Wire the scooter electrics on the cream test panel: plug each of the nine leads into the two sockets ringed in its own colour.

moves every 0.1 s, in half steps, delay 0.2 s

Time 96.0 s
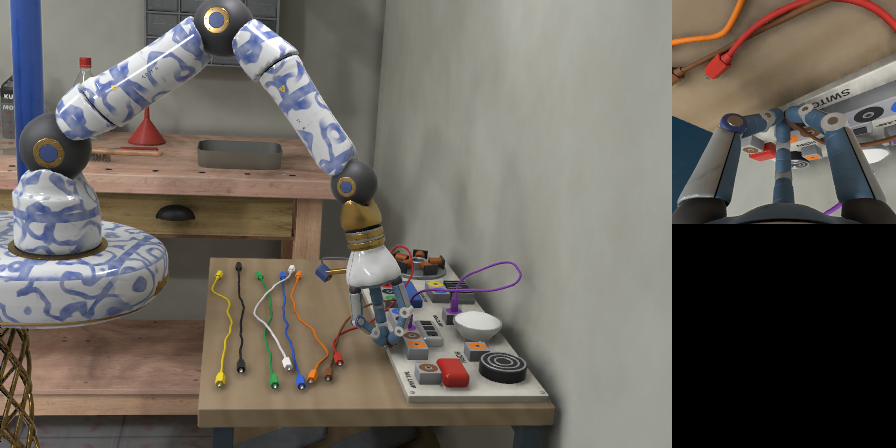C516 R526633560527595486583485554005t500491645i510505645m490505644e454518590

Ri503504503m497503503
Ri501501501m499501501
hold
Rm501499499
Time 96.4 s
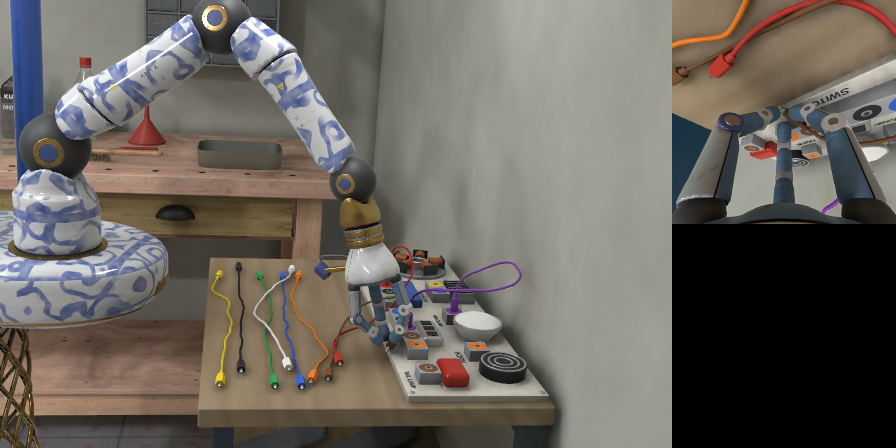C516 R526633560526595486583485554013t500486647i513508647m487508647e454518590

R498500496499496502500
R494500491497490505500
R491500485496480510500
R488502478494472513500
R485502474493468515500
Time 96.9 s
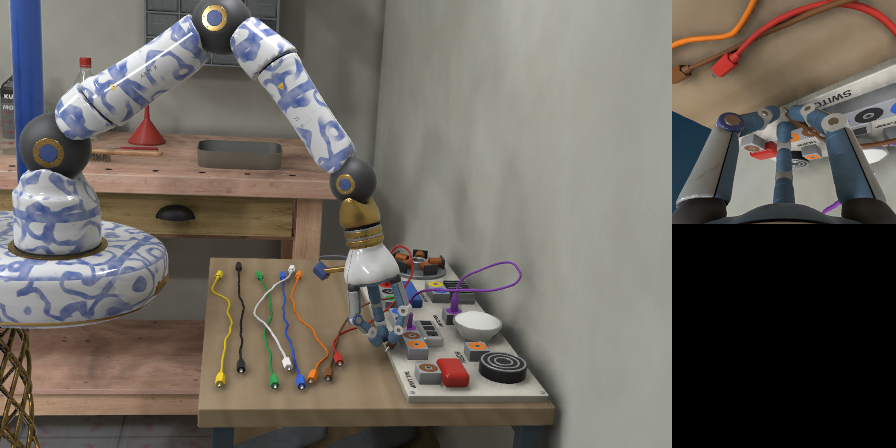C516 R525633558525596486580488558012t500486647i513508647m488507646e454518588

R485502474494466517500
R484504476494466517500
R483504475494466517500
R486504477495466516500
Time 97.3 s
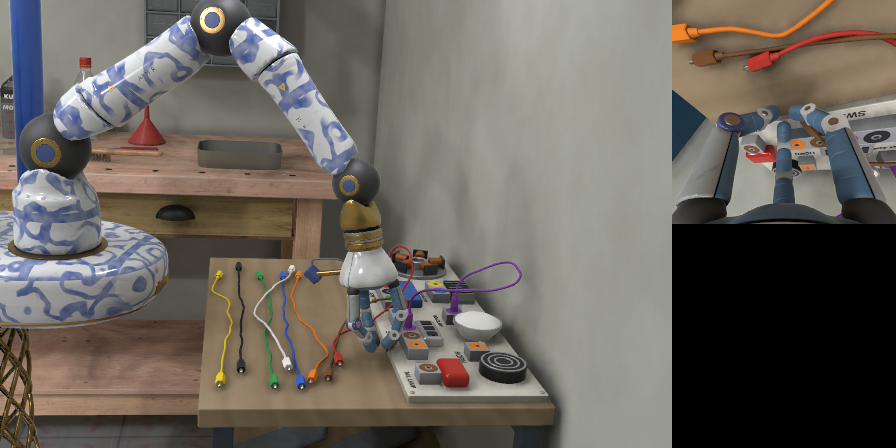C516 R521633553517598486564500577012t500486647i513508647m488507646e455519583

R490506478493466515500e508512491
R495508481492466516500
R496510483492466516500
R499512483494466517500
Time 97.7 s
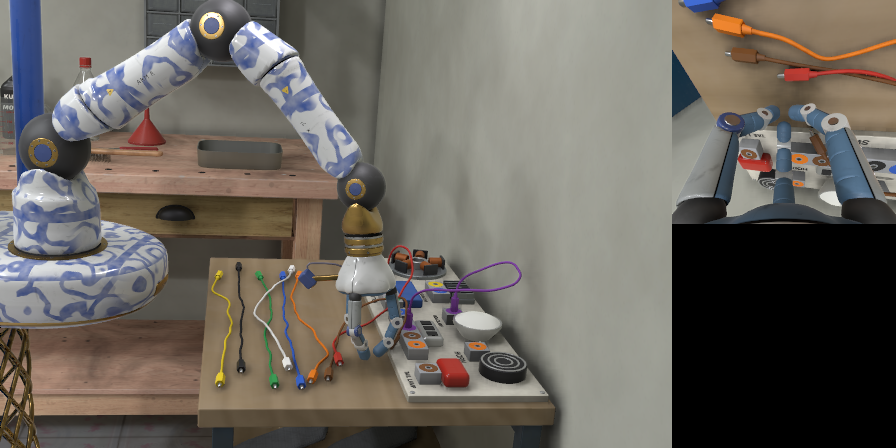C516 R518635548509598485542510590012t500486647i513508647m488507646e456521580

R499512483494466517500
R498510487494470513500
R499508490495478508500
R500504493496486507500t500495500i504502499m495503500
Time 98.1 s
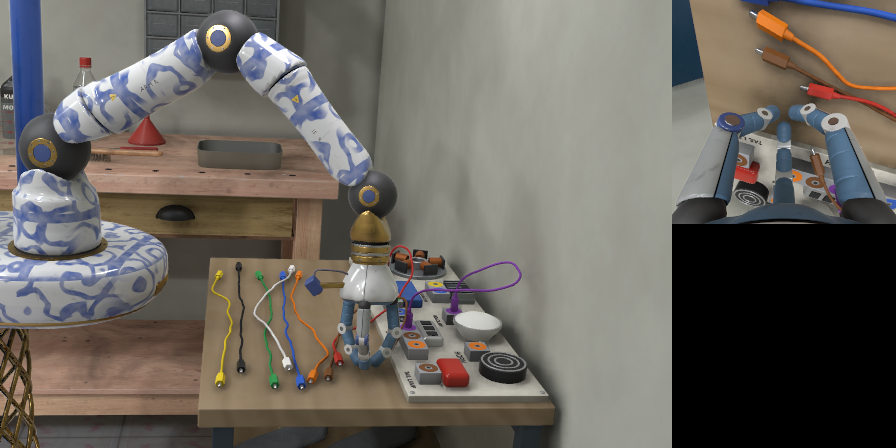C516 R518637544501598481516518597012t500486647i513508647m488507646e459525578

R499502497t500493500i505503499m494503500
Ri506503500
hold
Rm498502501
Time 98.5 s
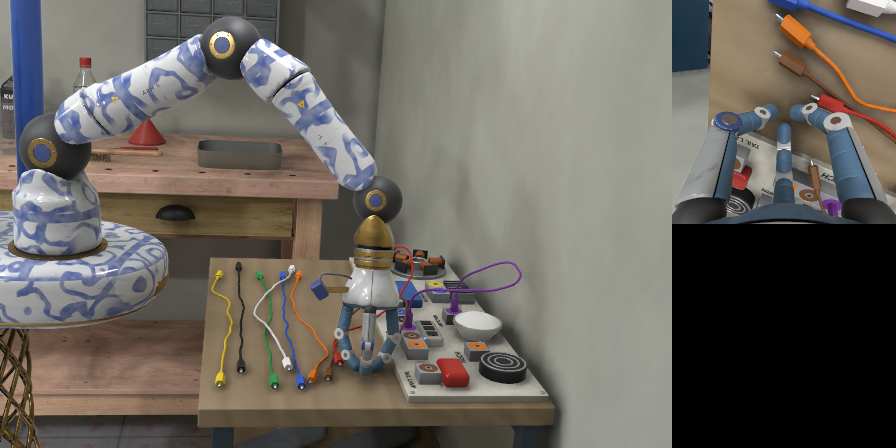C516 R518638543499598479506521598020t500481647i515509646m485509646e459526578

hold
Ri502501501
hold
R500498500m498501501
R500490500
R502482508t500502499i498499499m502499499
R506478520t500506498i493496497m508496497
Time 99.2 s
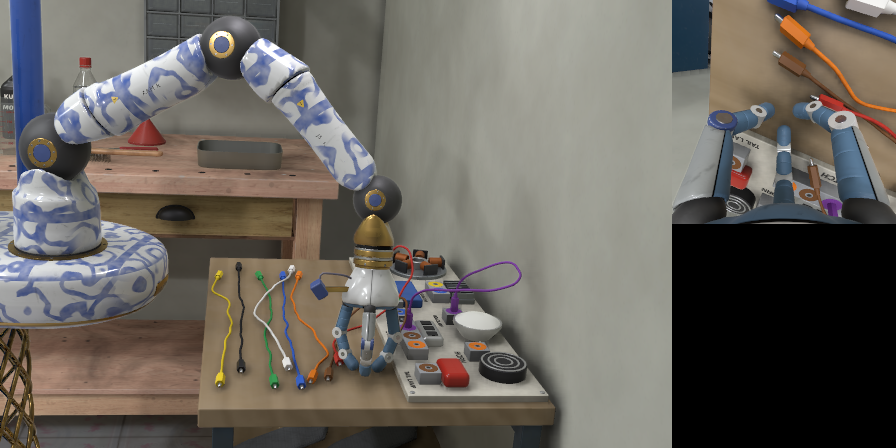C516 R518637543499598479506521598026t500479647i518511647m482510647e459526578

R509480527t500502500i498499500m502499500
R509484527t500502500i496498499m504498499
R505490519t500498501i502501501m497501501
hold
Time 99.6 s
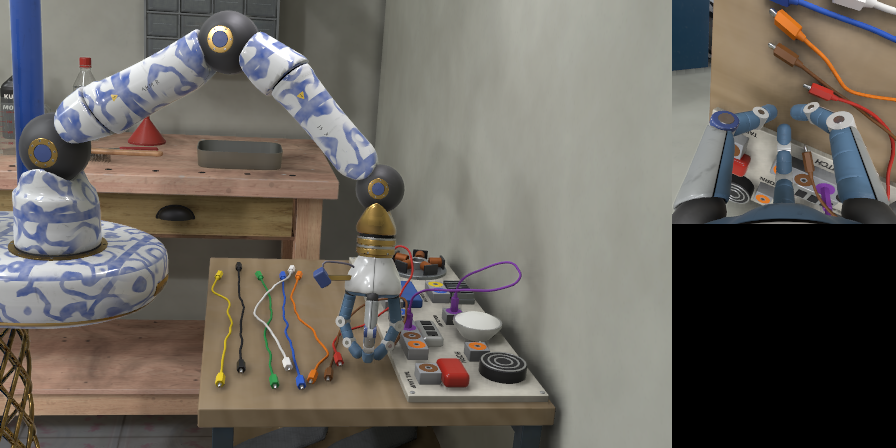C516 R519633547499598479506521598018t500483646i515509646m486508646e458524581

R501498503
hold
hold
hold
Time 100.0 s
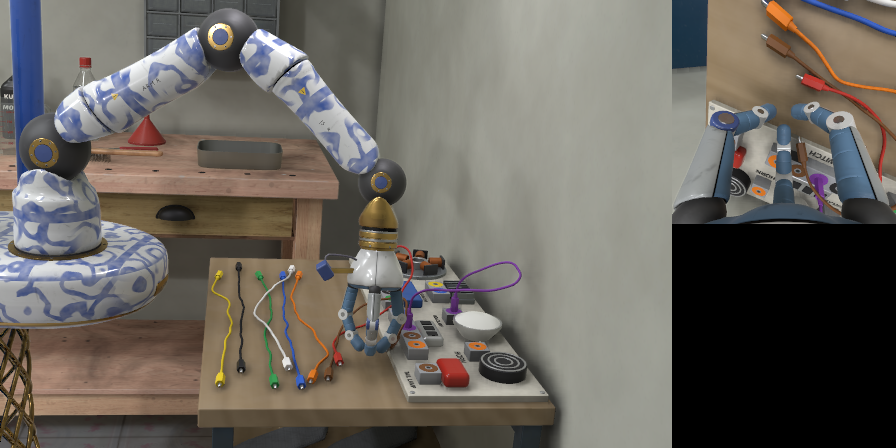C516 R519632549499598479506521598022t500481646i516509646m483509646e458523582

R500500500504504498500t500498500i502501500m498501500
R500498500506510494500
R499496502510516492500
R500496504514522490500
R501496503517528487500
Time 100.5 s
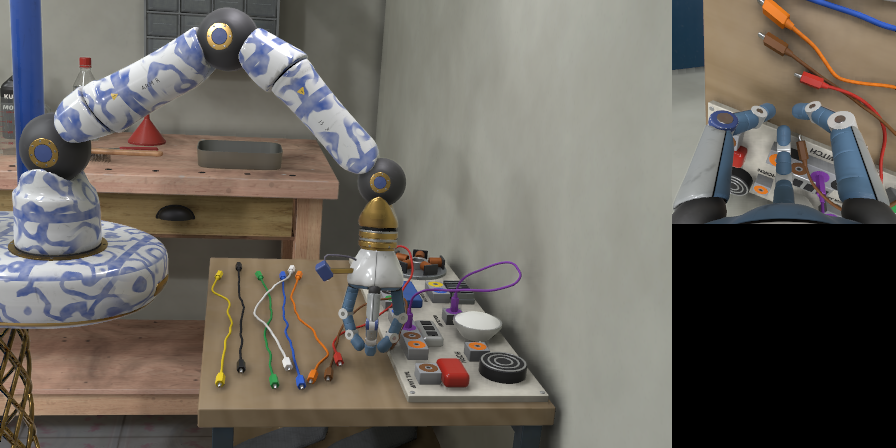C516 R520632549501598482512518598025t500480646i517510646m482510646e457522580

R501496503521530485500
R500496504521528485500
R500496504518528486500
R500496504518528486500
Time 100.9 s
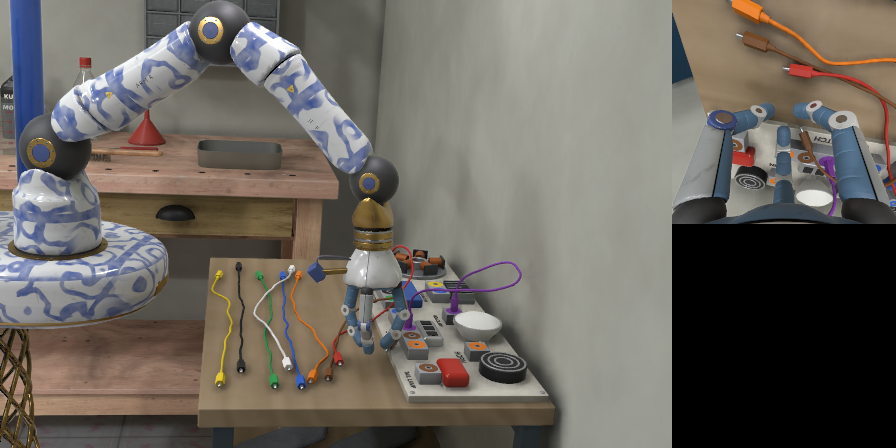C516 R520631551508600495533502594026t500479646i518510646m482510646e454519574

R500496504518528486500
R500496504518528486500
R500496507519528484500
R499496506519528484500
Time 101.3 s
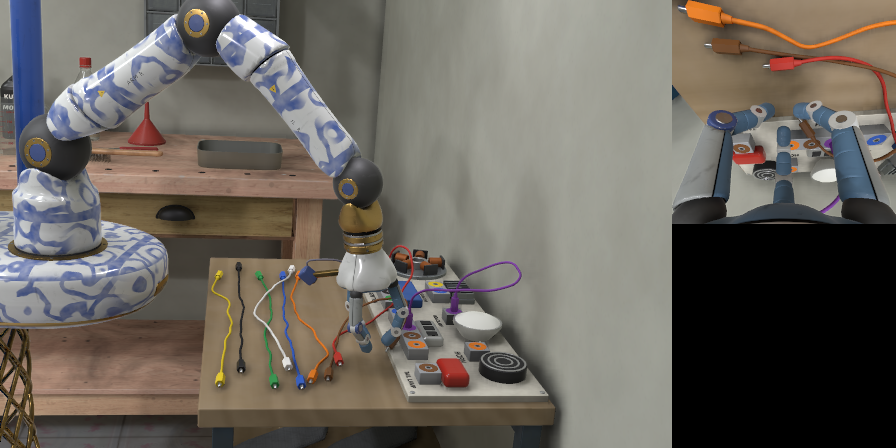C516 R520631552519598505551486585026t500479646i518510646m482510646e450516569

R500496504518528486500
R500498504520528487500
R499498506520530487500e481492467
R499496506519530484500
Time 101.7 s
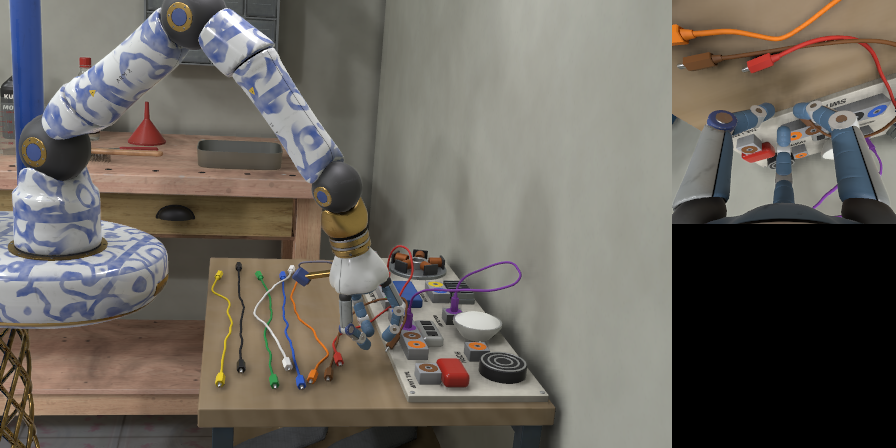C516 R521630554532594513565468569026t500479646i518510646m482510646e446514562

R500496507519528484500
R500496504518528486500
R500498507518528486500
R500498507519528484500
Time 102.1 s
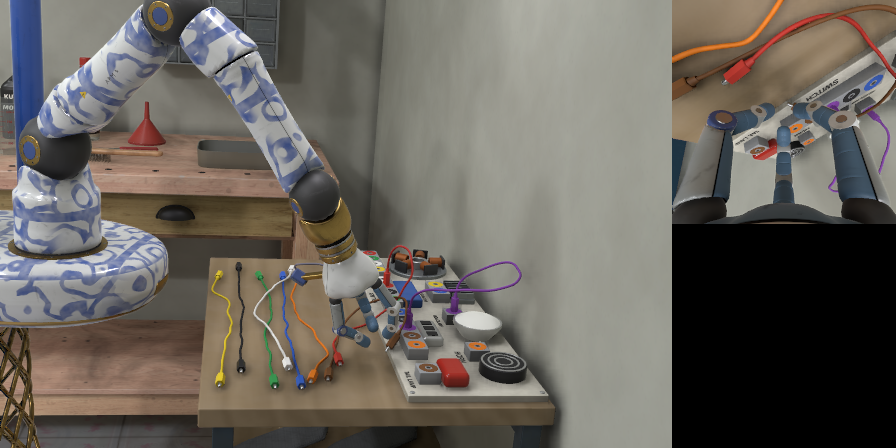C516 R521629555545587518574452547026t500479646i518510646m482510646e440513552

R499500506519528484500
R500500507518526486500
R504498509517522487500
R508504514514518490500
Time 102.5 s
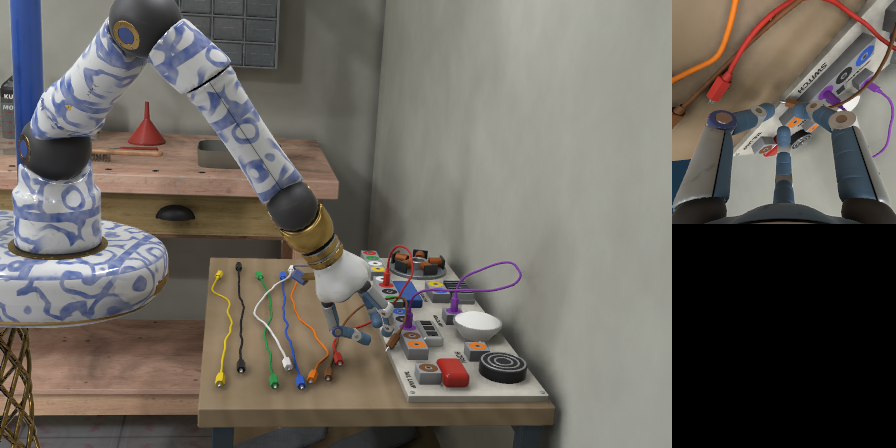C516 R521629557558579518576439524026t500479646i518510646m482510646e431521532

R511510516507512493500e487560449
R512510515e497546470
R510508511e505524489
R505506508501500498500e506510499
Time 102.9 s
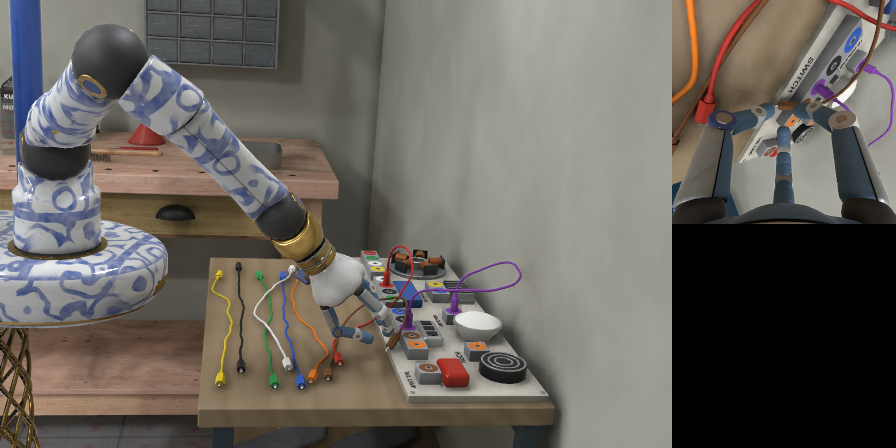C516 R523630560565574516574433510026t500479646i518510646m482510646e427532522

Re503504499
hold
hold
hold
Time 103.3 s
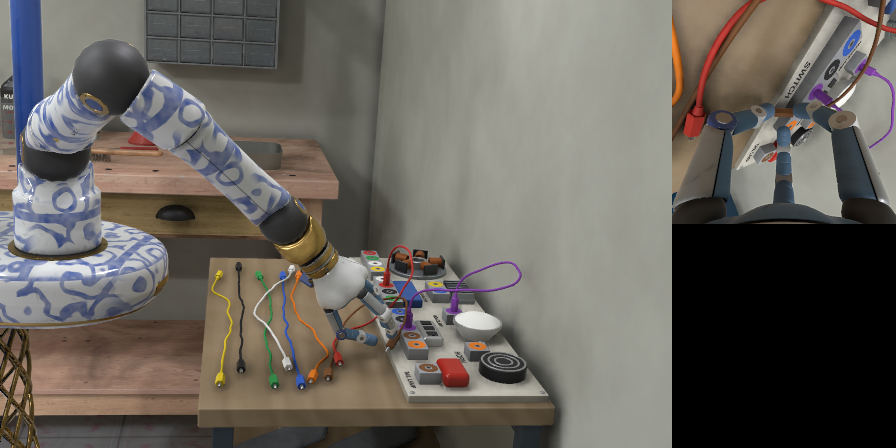C516 R524631561566574516573433510026t500479646i518510646m482510646e428534521

R505506503501502503500
R510512504501504503500
R513514506
R512516503
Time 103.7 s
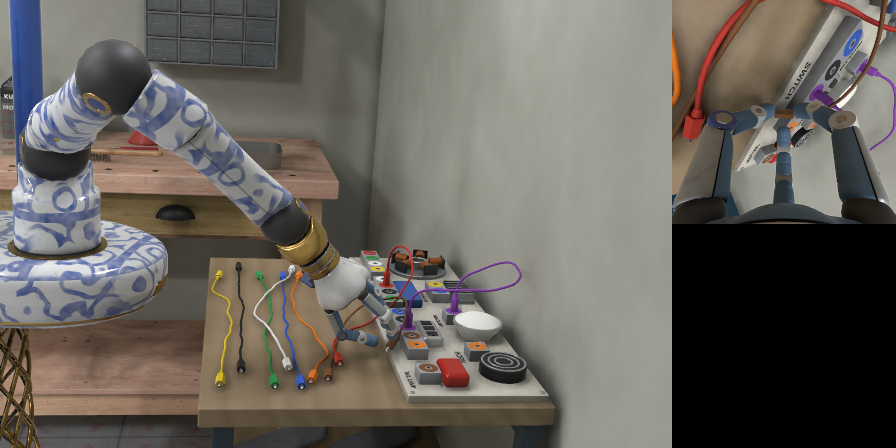C516 R525632561565574516574433508026t500479646i518510646m482510646e430534522

R511512502
R506506501
R503502499
hold
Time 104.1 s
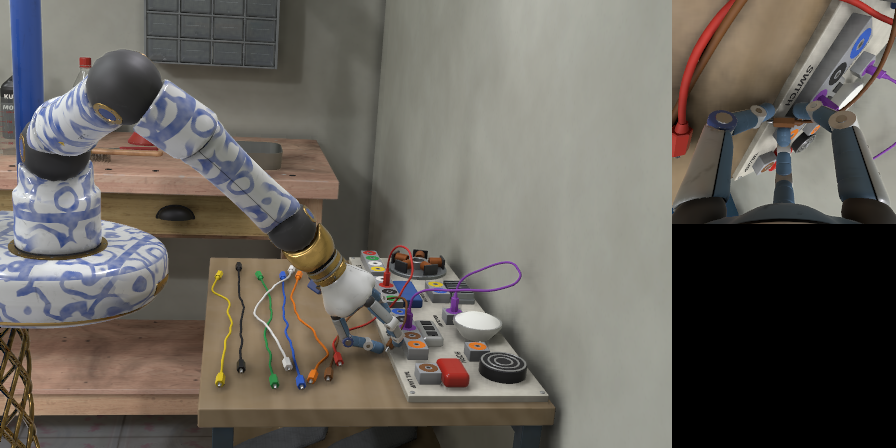C516 R528635562565574516574433508026t500479646i518510646m482510646e432537522

hold
Rt500502500i498499500m502499500
Rt500505500i496498500m504498500
Rm504498500
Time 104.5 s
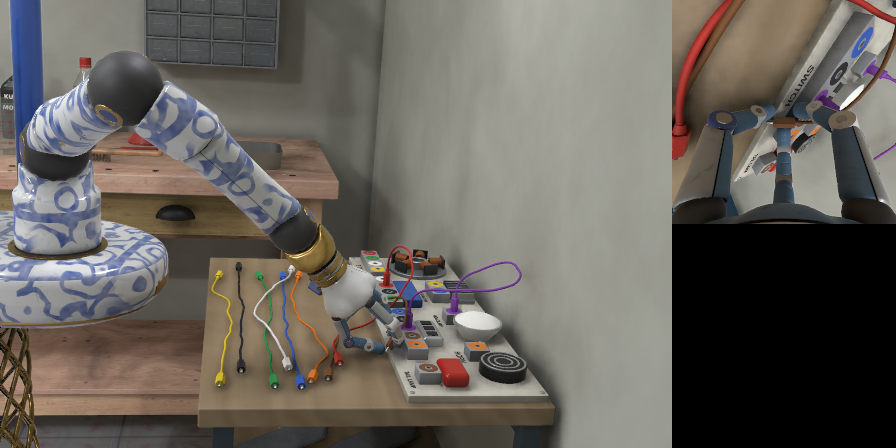C516 R528635562565574516574433508025t500480646i518510646m482510646e432537522

Rt500505500i496498500m504498500
Rt500502500i496498500m501500500
Rt500499500i496498500
Rt500501500i499500500m502499499
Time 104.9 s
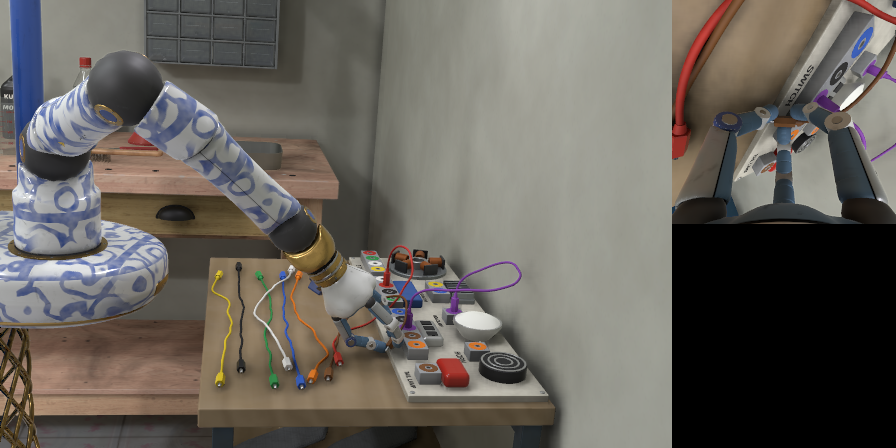C516 R528635562565574516574433508017t500484647i514508647m484509647e432537522

Rt500505498i495497497m507495497
Rt500510496i490495494m512493494
Rt500511494i487493492m516491491
Rt500510495i489495494
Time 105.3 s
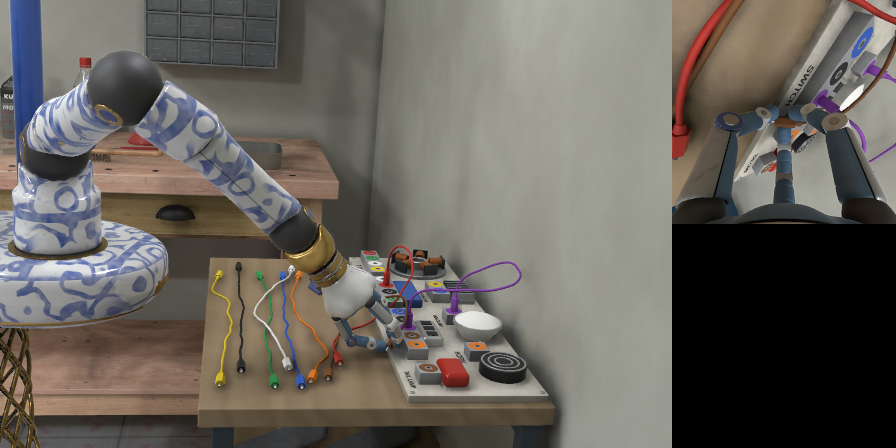C516 R528635562565574516574433508013t500486646i511505645m485509647e432537522

Rt500507497i492499497m516489491
R500498500t500505498i494503499
R499496502m514489492
Ri492504498
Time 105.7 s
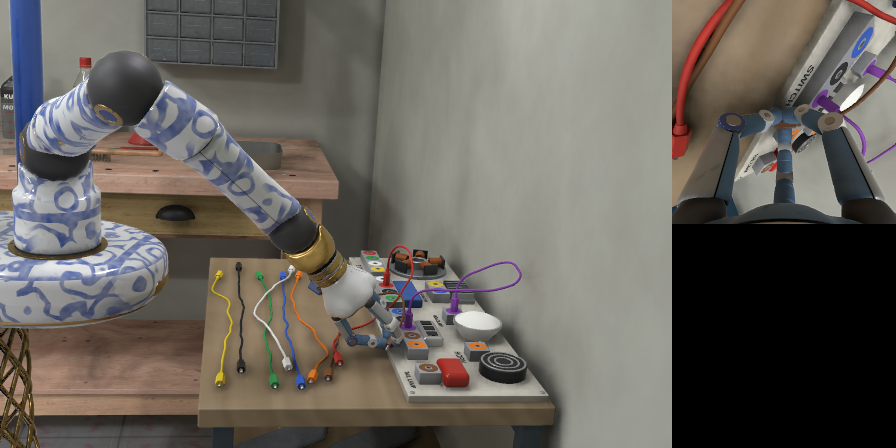C516 R528635562565574516574433508007t500490644i508501643m486509647e432537522

R497496501m514489491
R496492500
R494488499i492505498m514488491
R491488499e489494495
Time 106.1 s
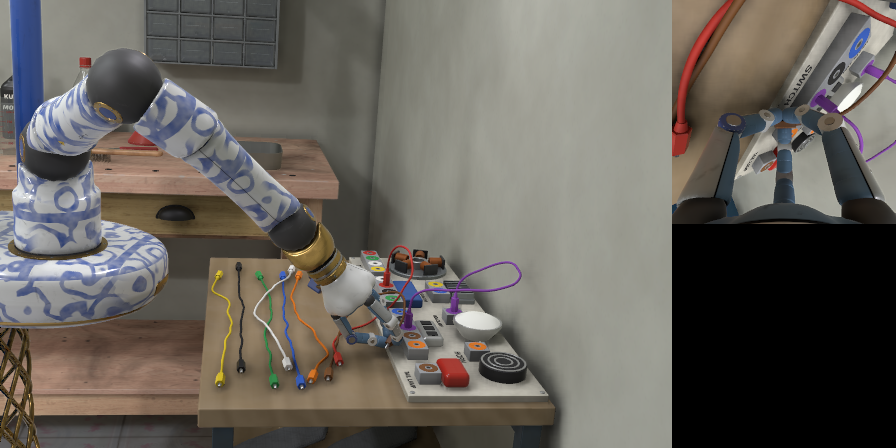C516 R527634562565574516574433508007t500490644i508502643m486509647e431536523

Re492498495
R498498499
Ri493506498m516488490
hold
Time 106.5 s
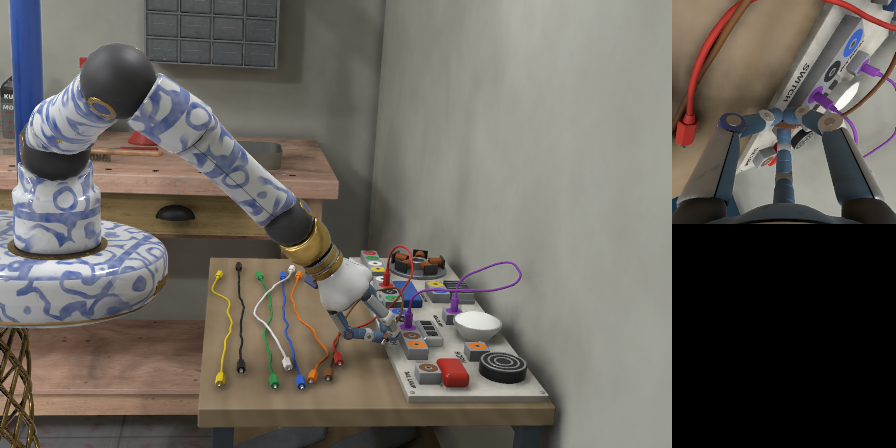C516 R526632562565574516574433508007t500490644i507502643m485509647e430535522

hold
R498500496497494505500
R493502489492486509500
R488506485489480514500t500506497i493497496m515491492
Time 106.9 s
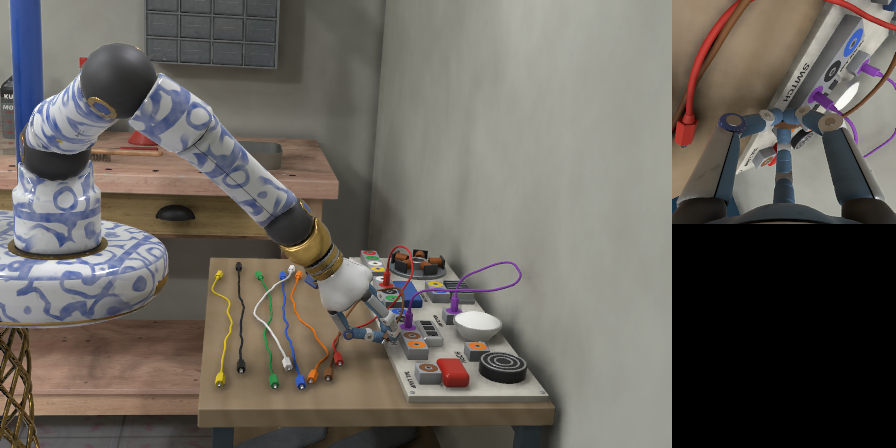C516 R526632561564575516575434510007t500490644i507503643m485509647e431533524

R488506478487474518500
R490500475484472518500
R490494475484472518500
R485498474483472520500i492500497
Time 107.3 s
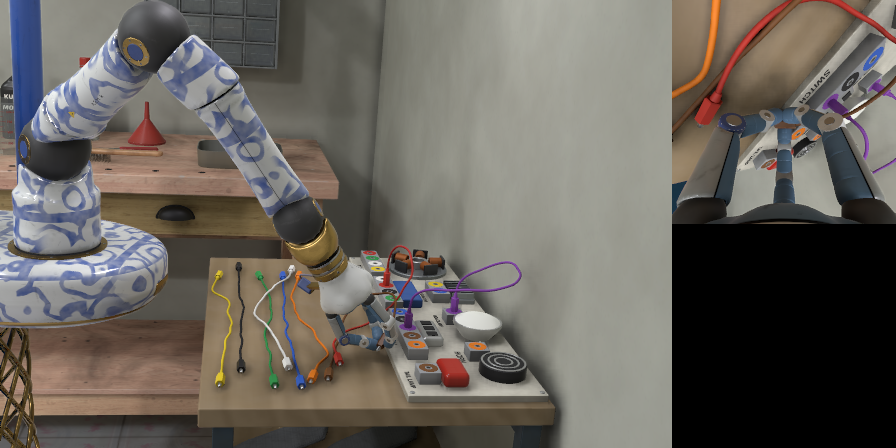C516 R523634557552583519578445530007t500490644i508501643m486509647e441518546

R485504474483472520500
R486506477482472522500
R488506478482472522500
R493508481483470520500
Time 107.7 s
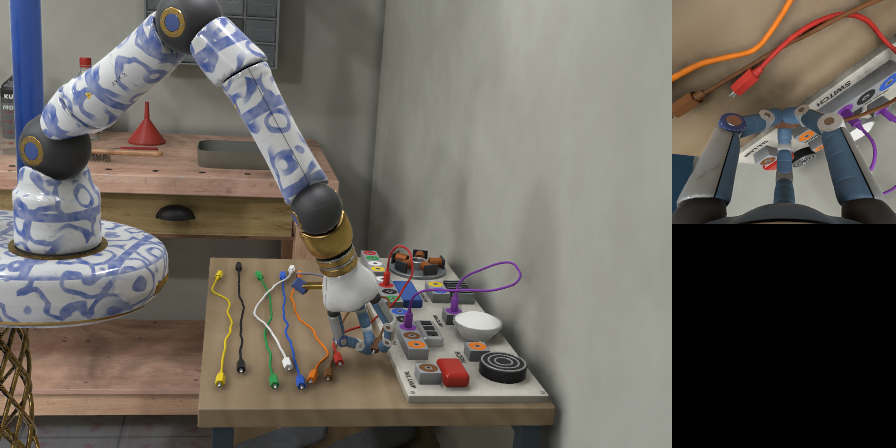C516 R520634552535592518576461552007t500490644i507501643m485509647e448516561

R496510483483470520500i492501496m514489492
R498510485483472520500
R500510486485472521500
R500510486485470521500
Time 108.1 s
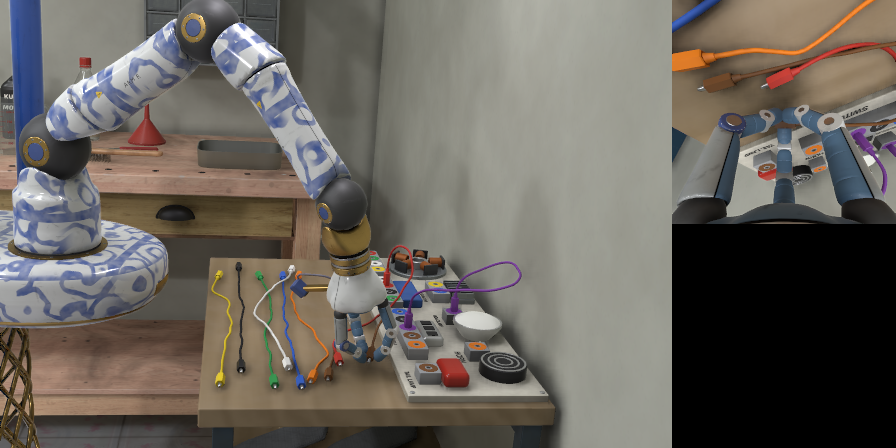C516 R518636548518598512567479572007t500490644i507501643m485509647e454521568

R500510486484472518500
R499508490487478513500
R498506492491484511500t500504498i494500498m511492494
R500502496494492506500t500502499i498500499m504497498
